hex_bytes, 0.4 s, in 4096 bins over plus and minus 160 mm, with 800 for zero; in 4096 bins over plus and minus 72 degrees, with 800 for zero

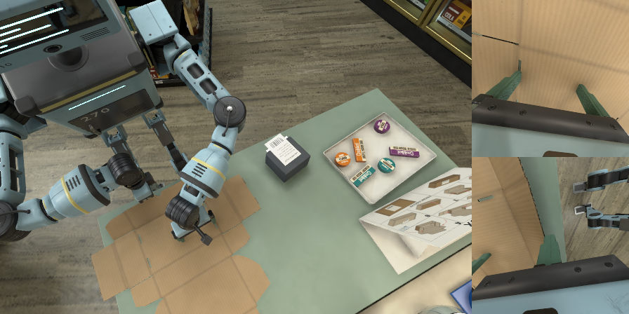R -363 864 325, -1 100 1, -49 -2 87, 0. L -192 909 208, 1 100 -1, -87 0 -50, 110. Base. Camera 1703, -6 88 47, 100 7 0

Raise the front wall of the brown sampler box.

8039538F593C8107FFFFA800800800800800800000800800800
